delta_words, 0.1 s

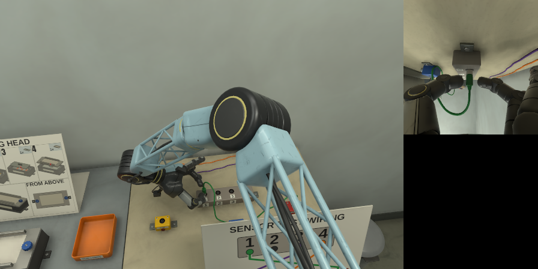R -31 812 551, 76 65 10, -11 -2 99, 26, tips 0 -26 158, 30 121 160, 0 23 160, -30 121 160. Base. Camera 1719, -3 69 72, 100 4 0

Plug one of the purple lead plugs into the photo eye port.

R left 11 up 8 near 1 tipnear 1 cw 1 tipleft 6 open 1t500500499i500502498m500501500r500504497
